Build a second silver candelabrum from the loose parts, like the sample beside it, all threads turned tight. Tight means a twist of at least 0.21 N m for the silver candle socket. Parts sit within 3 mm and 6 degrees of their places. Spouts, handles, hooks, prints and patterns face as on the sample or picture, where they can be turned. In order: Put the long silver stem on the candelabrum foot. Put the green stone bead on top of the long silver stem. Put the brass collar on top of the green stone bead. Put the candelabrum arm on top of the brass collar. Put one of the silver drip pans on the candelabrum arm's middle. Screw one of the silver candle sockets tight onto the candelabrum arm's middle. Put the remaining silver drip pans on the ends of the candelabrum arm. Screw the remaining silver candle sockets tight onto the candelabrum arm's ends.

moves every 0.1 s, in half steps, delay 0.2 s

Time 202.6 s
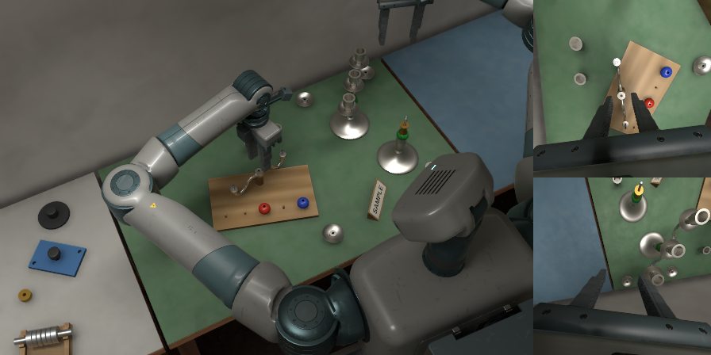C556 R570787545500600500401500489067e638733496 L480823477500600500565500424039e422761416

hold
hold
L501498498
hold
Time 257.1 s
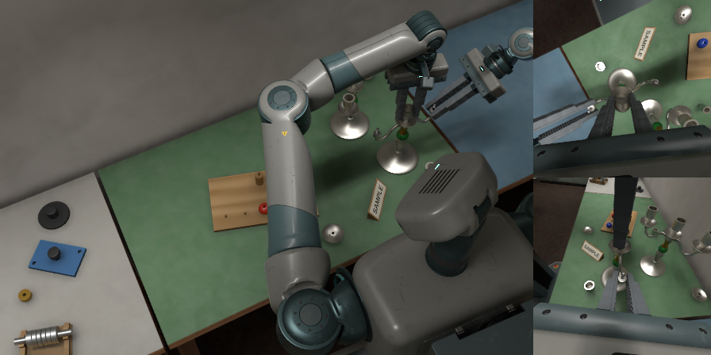C556 R588810504426564479473500596017e701760461 L572801496500600500402500482029e498745455

hold
L497498497500500500513
hold
hold
hold
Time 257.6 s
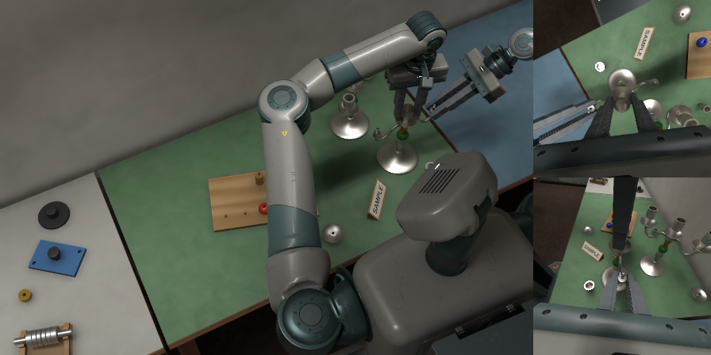C556 R588810504426564479473500596017e701760461 L571801496500600500402500482042e497745455

L501498496500476500500
L501498498500436500500
L499496497500398500500e505488497
L499496497500374500500
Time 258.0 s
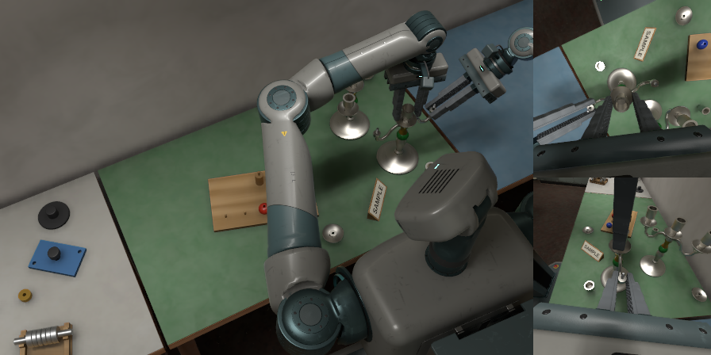C556 R588810504426564479473500596017e701760461 L571801496500600500404500471042e498745455

L499496497502366501500
L499498497500362500500
L499498496500362500500e503490499
L499498497500362500500
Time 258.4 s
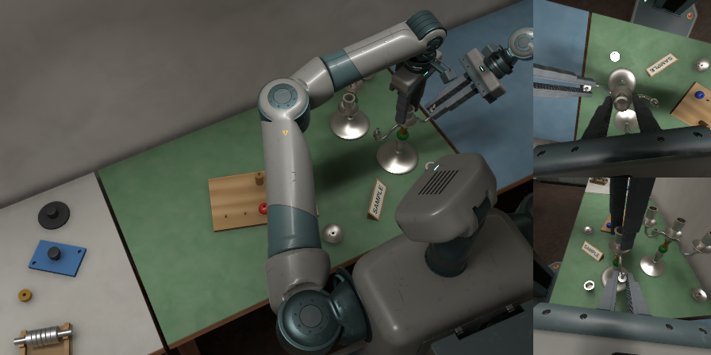C556 R588810504426564479473500596017e701761461 L572801496500600500447500415042e498743454

L499498497500362500500
L499498497500362500500e505486497
L499498497500360500500
L497498495500360500500
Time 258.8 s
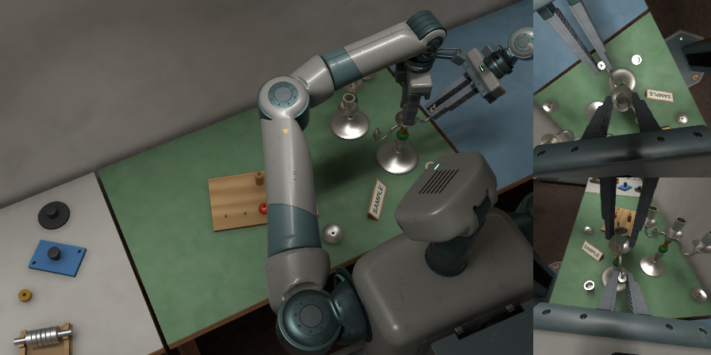C556 R588810504426564479473500596017e701760461 L572801496500600500520500402042e497741454

L499498496500360500500e505484497
L499498496500362500500
L499498497500362500500
L499498497500362500500e508482496
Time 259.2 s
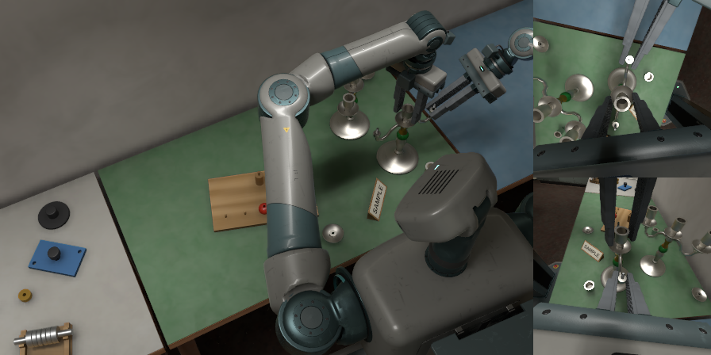C556 R588810504426564479473500596017e701760461 L571801496500600500583500444042e497738453

L499498497500362500500
L499498497500360500500
L499496497500360500500
L499498496500360500500e508476494
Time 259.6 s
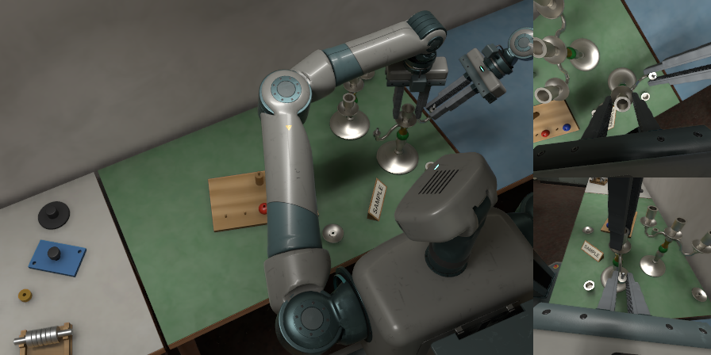C556 R588810504426564479473500596017e701760461 L571801496500600500598500518042e498735453

L499498497500362500500
L499498497500362500500
L499498497500384500500
L497498497500426500500
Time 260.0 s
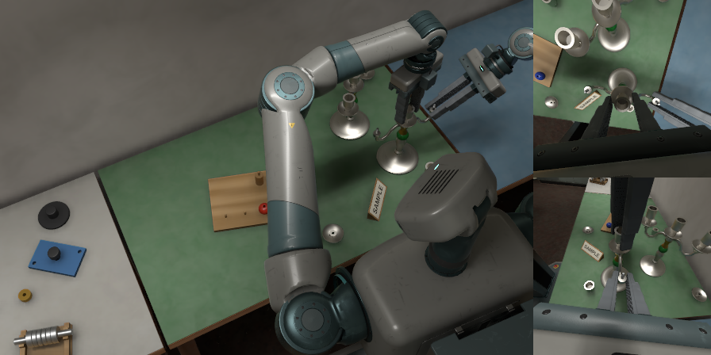C556 R588810504426564479473500596017e701760461 L572801496500600500558500581042e499731452

L499496497503464499500
hold
hold
hold
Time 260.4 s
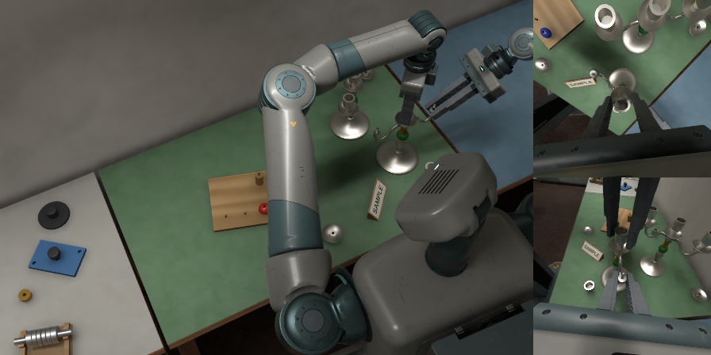C556 R588810504426564479473500596017e701760461 L571801496500600500529500596042e498729451

L499498496500500500460
L499498496500500500460
L499500496500500500470
hold
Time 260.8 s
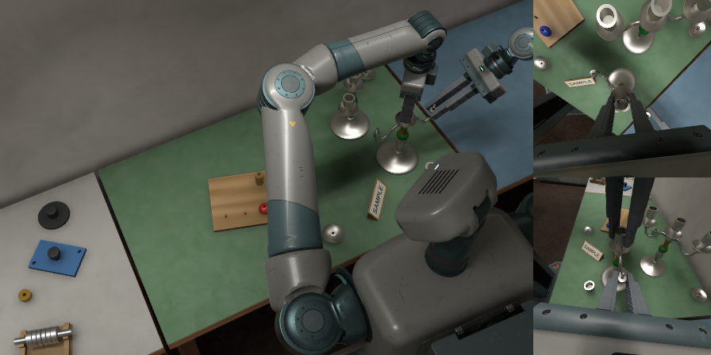C556 R588810504426564479473500596017e701760461 L571801496500600500529500596029e498729451

L499500496500524500500
L499500496500566500500e503512503
L499500496500606500500
L497500495500630500500
L497500495500640500500
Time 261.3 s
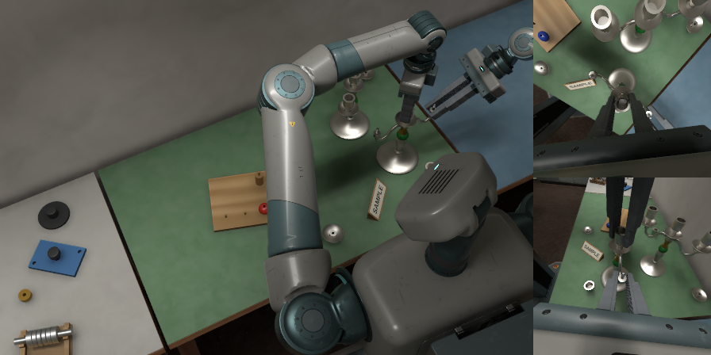C556 R588810504426564479473500596017e701760461 L572801496500600500546500589029e498730452

L497500495500642500500e503530509
L497500495500644500500
L497500495500644500500
L497500495500644500500e504522506
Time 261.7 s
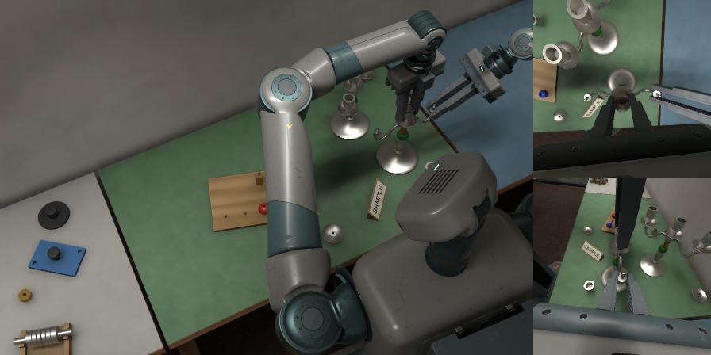C556 R588810504426564479473500596017e701760461 L572801496500600500594500533029e497735453

L497500495500644500500
L497500495500644500500
L497500495500644500500
L497500495500644500500e503518503
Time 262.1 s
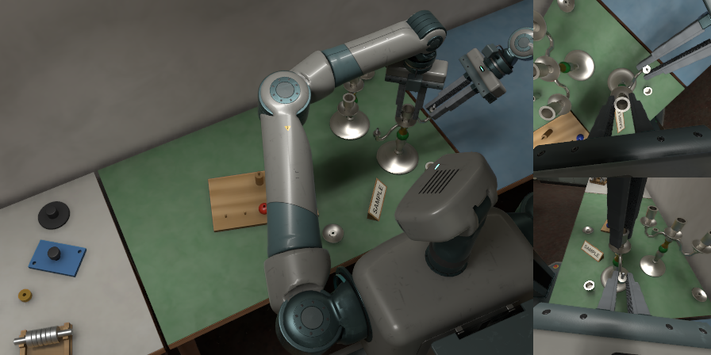C556 R588810504426564479473500596017e701760461 L572801496500600500590500456029e497738453

L497500495502644501500
L497500497502644501500
L497500497500644500500
L497500497500644500500e505520504
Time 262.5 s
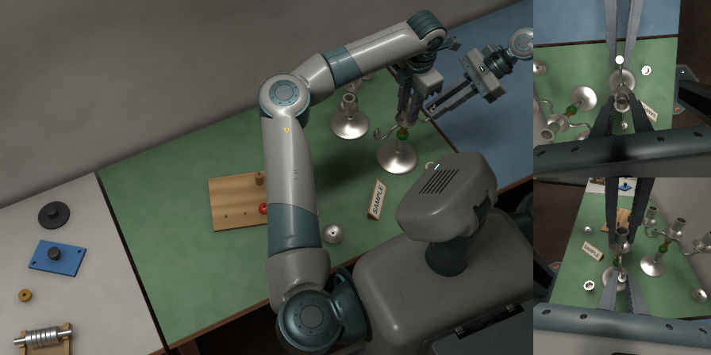C556 R588810504426564479473500596017e701760461 L572801496500600500532500405029e497741454

L497500497500644500500
L497500497500644500500
L497500497500644500500e502510501
L497500497500620500500
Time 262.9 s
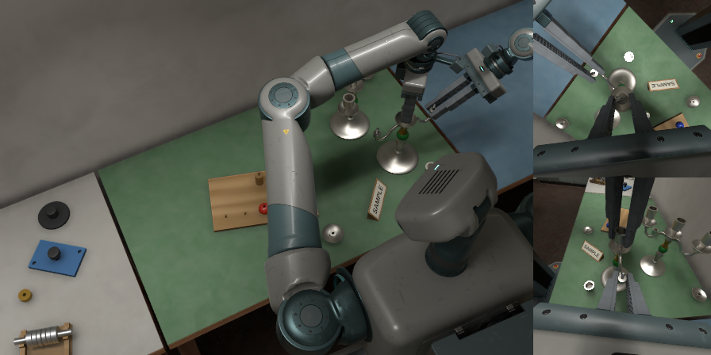C556 R588810504426564479473500596017e701760461 L572801496500600500455500411029e498743455

L497500497501578498500
hold
hold
hold
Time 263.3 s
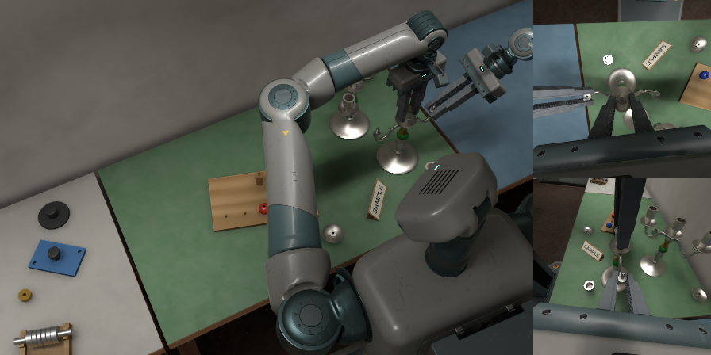C556 R588810504426564479473500596017e701760461 L572801496500600500412500453029e498744455

hold
L497498497500500500512
hold
hold
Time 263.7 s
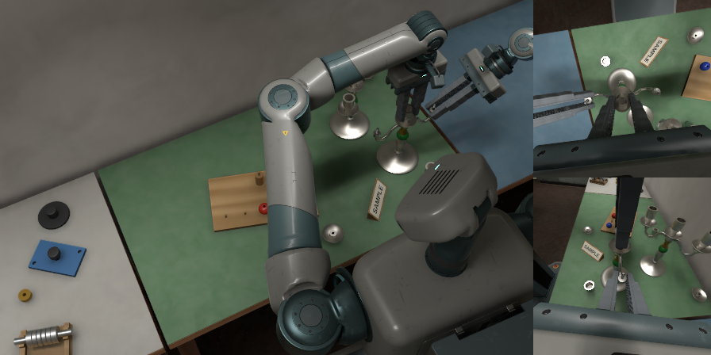C556 R588810504426564479473500596017e701760461 L572801496500600500410500456029e498744455

L499498497
L501498498501492498500
L499498497501454498500
L499498497500410500500
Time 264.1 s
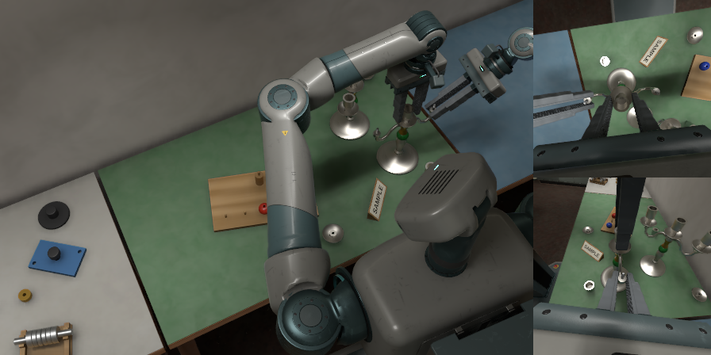C556 R588810504426564479473500596017e701760461 L571801496500600500411500455041e498744455

L499498497500376500500
L499498497500360500500e506490500
L499498496500354500500
L499498496500352500500
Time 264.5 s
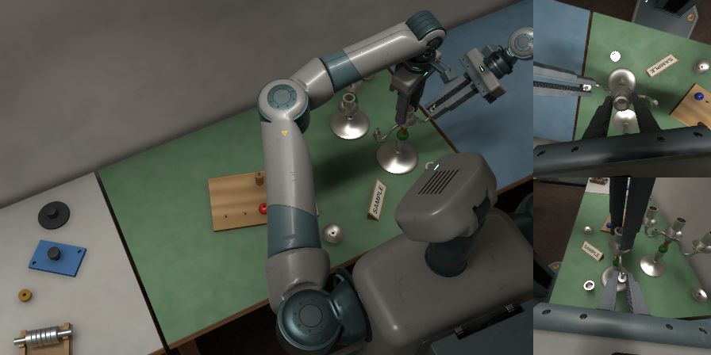C556 R588810504426564479473500596017e701760461 L571801496500600500449500414041e497744455

L499498496500352500500e505484497
L499498497500352500500
L499498497500352500500
L499498497500350500500e507486498
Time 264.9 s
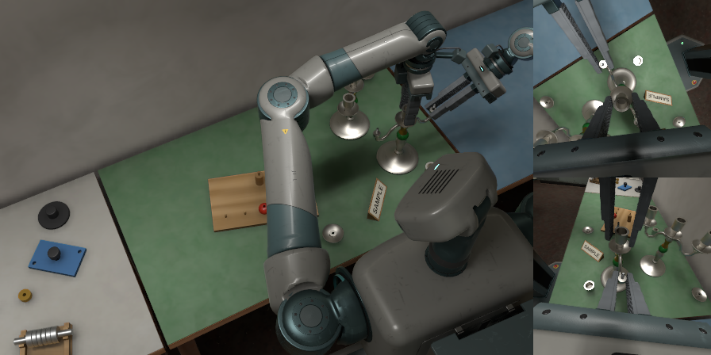C556 R588810504426564479473500596017e701760461 L571801496500600500528500404041e497741454

L499498497500350500500
L499498497500352500500e508480496
L499496496500352500500
L499496497500352500500
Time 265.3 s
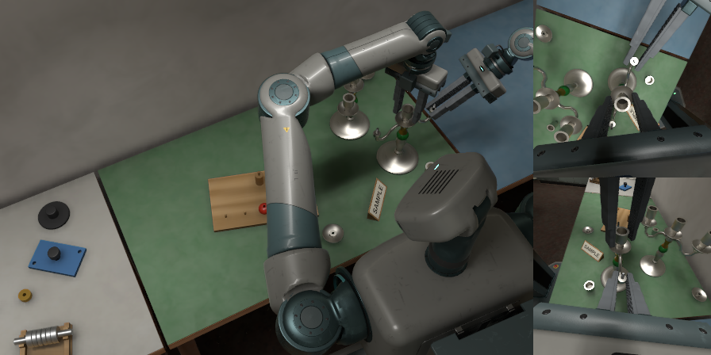C556 R588810504426564479473500596017e701760461 L571801496500600500590500456041e497738454

L499498496500352500500e508480496
L499498497500352500500
L499498497500352500500
L499498497500352500500e508478494
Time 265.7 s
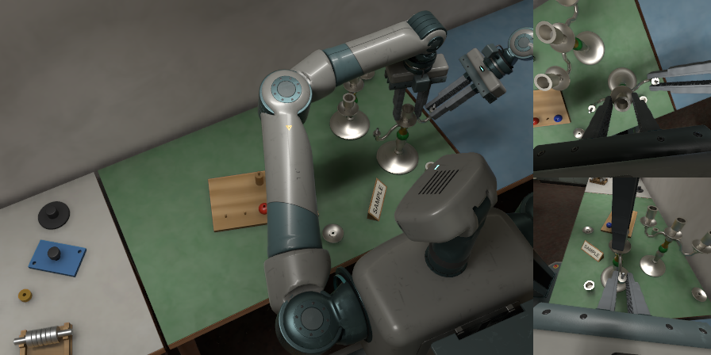C556 R588810504426564479473500596017e701760461 L571801496500600500594500535041e498734453

L499498497500352500500
L499498497500358500500
L499498496500396500500
hold
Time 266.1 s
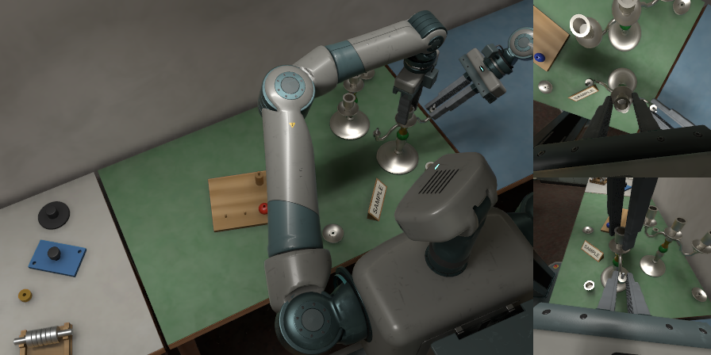C556 R588810504426564479473500596017e701760461 L572801496500600499538501592041e499731452

L499498497503476499500
hold
L497498497
L497498497500500500460
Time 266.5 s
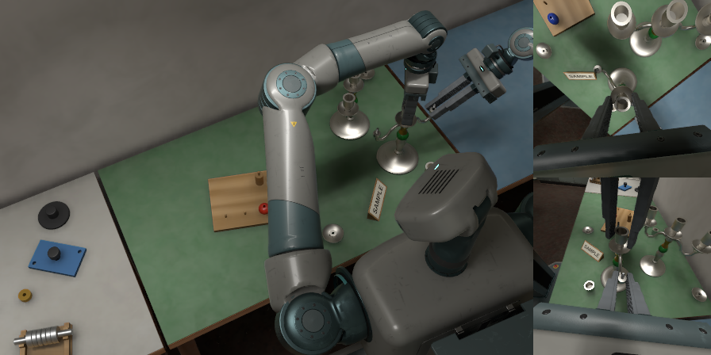C556 R588810504426564479473500596017e701760461 L572801496500600500513500599041e498729451

hold
hold
hold
L499498496500508500500
L499498496500542500500e506506502
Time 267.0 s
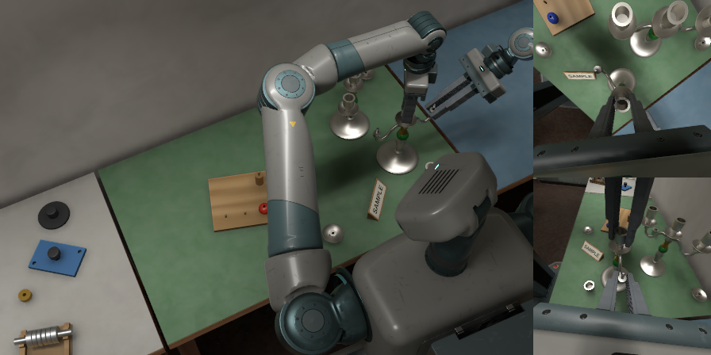C556 R588810504426564479473500596017e701760461 L571801496500600500513500599029e498729451

L499498496500584500500
L499498496500616500500
L499498496500632500500
L499498496500636500500e504526508
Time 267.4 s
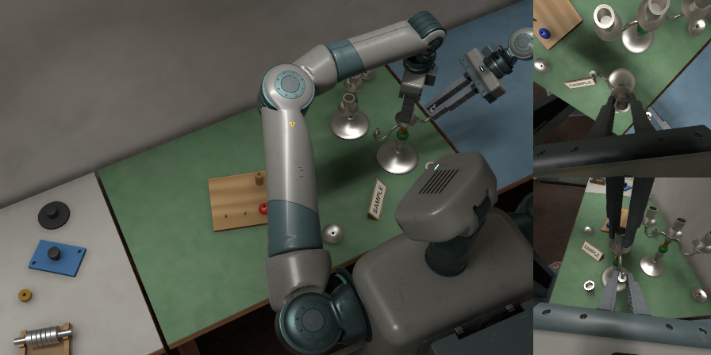C556 R588810504426564479473500596017e701760461 L571801496500600500547500588029e498731452

L499498496500638500500
L497498495500638500500
L497498495500640500500e504526508
L497498495500640500500
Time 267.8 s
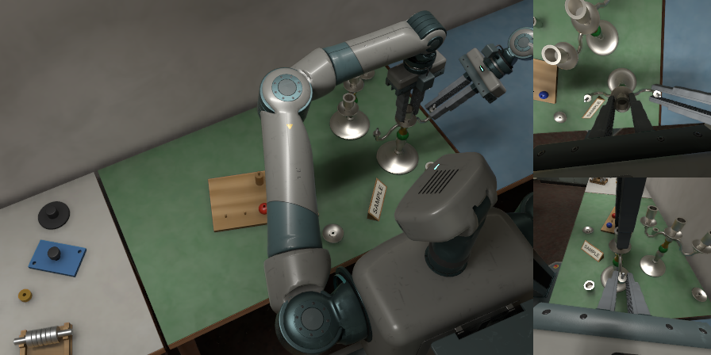C556 R588810504426564479473500596017e701760461 L572801496500600500595500532029e498735453

L497498495500640500500
L497498495500638500500e506522506
L497498495500638500500
L497498495500640500500
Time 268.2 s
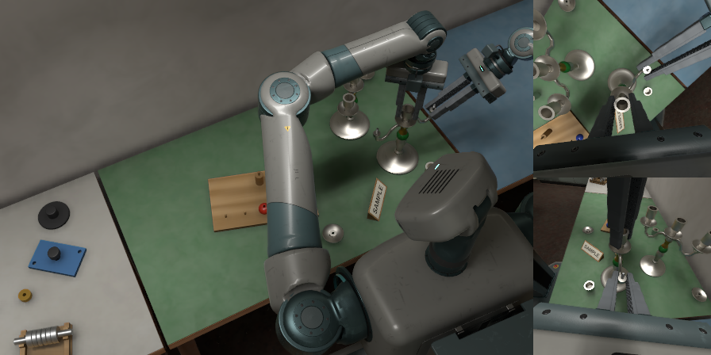C556 R588810504426564479473500596017e701760461 L572801496500600500591500458029e497739454

L497498495500640500500e505518504
L496498494500640500500
L496498494500640500500
L495498496500640500500e505516504
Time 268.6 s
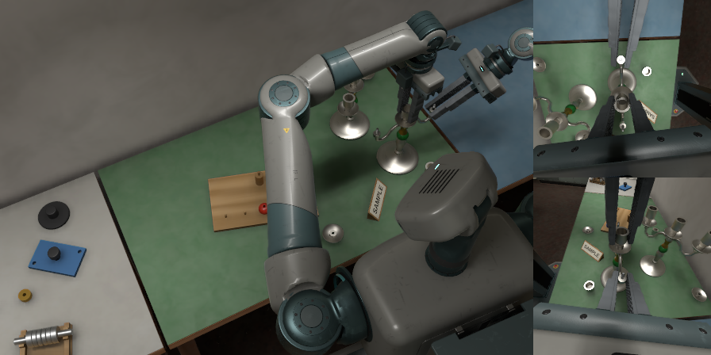C556 R588810504426564479473500596017e701760461 L572801496500600500536500407029e497741454

L497498497500640500500
L497498497500640500500
L497498497500634500500e504510501
L497498497500598500500
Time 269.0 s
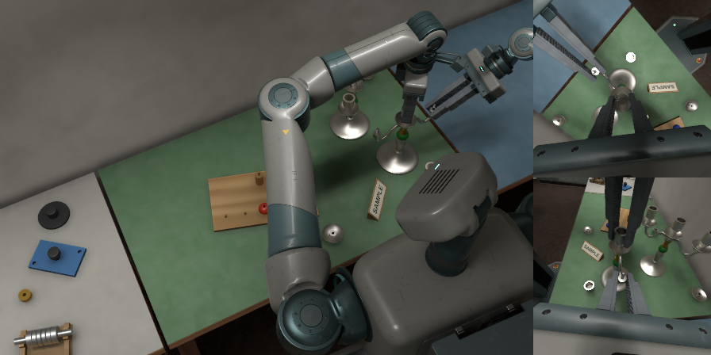C556 R588810504426564480473500596017e701760461 L572801496500600500461500408029e498744455

hold
hold
hold
hold
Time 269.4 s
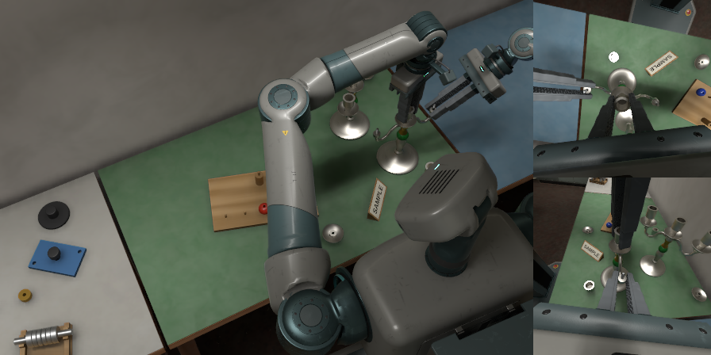C556 R588810504426564480473500596017e701760461 L572801496500600500427500431029e498744455

hold
L497498497500538500500
L497498497500574500500
L497498497500602500500
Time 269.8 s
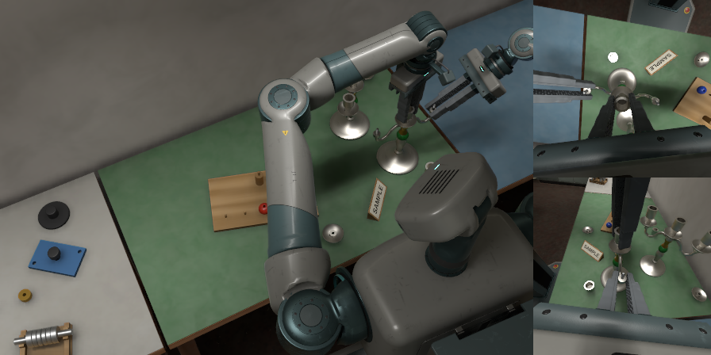C556 R588810504426564480473500596017e701760461 L572801496500600500424500435029e498744455

L497498497500612500500e504508501
L497498497500614500500
L497498497500616500500
L497498497500616500500
